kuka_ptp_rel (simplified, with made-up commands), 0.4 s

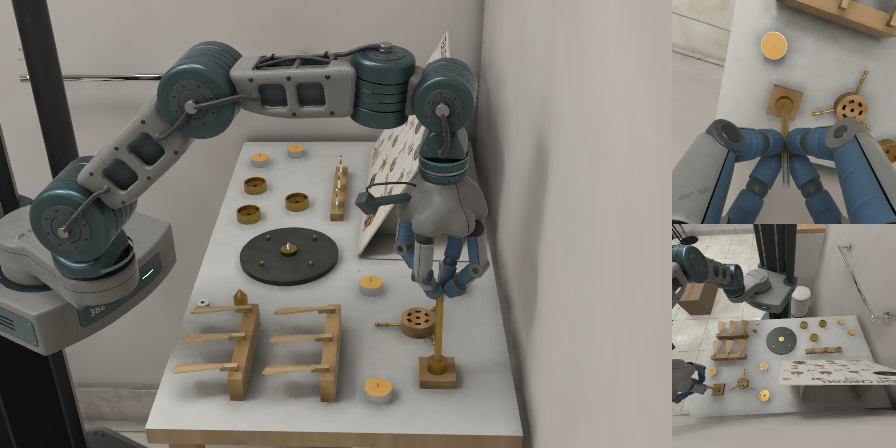R joints 13 -34 39 57 0 84 -69, 672 138 164, 0 0 -100, -1 100 0, 13, tips 0 -13 157, 15 0 156, 0 19 157, -17 0 157. Torso joints 577. Base. Camera 1058 -693 803, -47 72 -52, 85 53 -3

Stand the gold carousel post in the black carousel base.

PTP_REL {A1 -1.91, A2 2.10, A3 -1.16, A4 -3.85, A5 0.45, A6 5.32, A7 -1.63}
GRIP(0.0)
SET_thumb({thumb_x 0.0, thumb_y -0.9, thumb_z 0.6})
SET_index({index_x 3.1, index_y 0.0, index_z 2.1})
SET_middle({middle_x 0.0, middle_y 1.6, middle_z 2.7})
SET_ring({ring_x -1.6, ring_y 0.0, ring_z 1.4})
